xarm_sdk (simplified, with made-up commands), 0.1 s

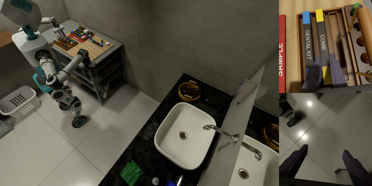R 278 -470 1033, 0 0 -100, 74 -67 0, 87. L 439 492 871, 8 -47 -88, -98 -19 1, 18. Base. Camera -34 -1420 2007, 42 43 -80, 73 -68 1
right.set_servo_cartesian([277.9, -470.2, 1033.1, -179.8, -0.1, 47.7])
right.set_gripper_position(574)
left.set_servo_cartesian([438.9, 492.2, 870.6, 179.5, -28.5, -79.0])
left.set_gripper_position(122)
base.move(0.0, 0.0, 0.0)

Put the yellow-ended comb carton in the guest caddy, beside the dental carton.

left.set_servo_cartesian([438.9, 492.1, 870.7, 179.5, -28.6, -79.0])
left.set_gripper_position(209)
